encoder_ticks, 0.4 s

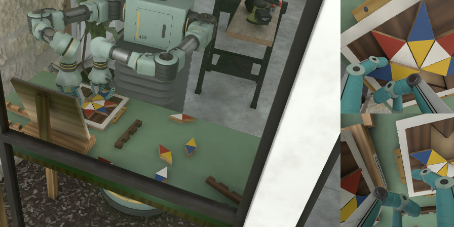R joints 89 33 -84 89 -130 118 62, 529 -178 108, 0 1 -100, -70 72 0, 53, tips 0 28 102, 33 19 147, -33 19 146. L joints 84 -6 -91 96 -130 109 66, 353 -133 39, -1 0 -100, 100 -3 -1, 43, tips 0 -29 102, 26 -14 147, -26 -14 147. Torso joints 307. Base. Camera 1637 435 989, -80 -16 -58, -27 95 12
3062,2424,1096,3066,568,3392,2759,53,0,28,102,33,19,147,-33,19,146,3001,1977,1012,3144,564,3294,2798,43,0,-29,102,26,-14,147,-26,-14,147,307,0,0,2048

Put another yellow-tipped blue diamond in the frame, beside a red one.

3062,2424,1096,3066,568,3392,2759,53,0,28,102,33,18,147,-33,19,146,2994,1980,1008,3149,559,3290,2803,28,0,-28,102,11,-12,143,-12,-13,143,307,0,0,2048
